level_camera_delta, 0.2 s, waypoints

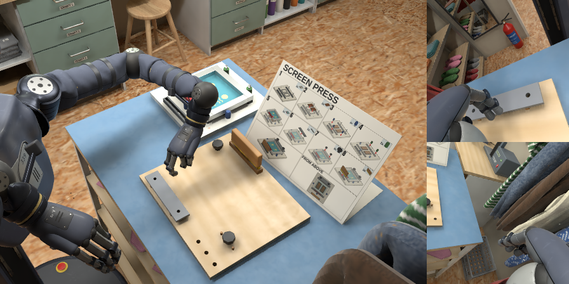R -236 734 425, 0 100 0, 99 0 -15, 96, tips 15 -12 123, 21 106 124, 4 106 125, -13 107 122, -28 104 102. L -91 985 855, 1 100 3, 58 -3 81, 60, tips 15 -9 124, 23 -84 125, 6 -84 125, -10 -40 66, -22 -39 60. Base. Camera 1933, 0 72 69, 100 0 0

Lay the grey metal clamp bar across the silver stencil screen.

R500500500t500500500 L477512455497521502501t500500500i500500500m500500500r500500500l500500500 B500500500
